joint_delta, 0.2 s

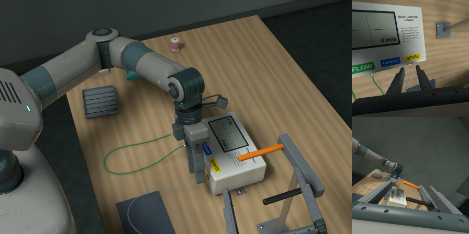R joints 10 61 24 140 -68 49 -32, 448 -239 330, 49 87 -7, 83 -44 34, 128. L joints 76 29 -73 118 -90 85 72, 486 8 55, -9 -33 -94, -24 -91 34, 40. Torso joints 587. Camera 39 -554 1056, 38 56 -74, 82 -57 -1

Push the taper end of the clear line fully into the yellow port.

L533508525508546522510500
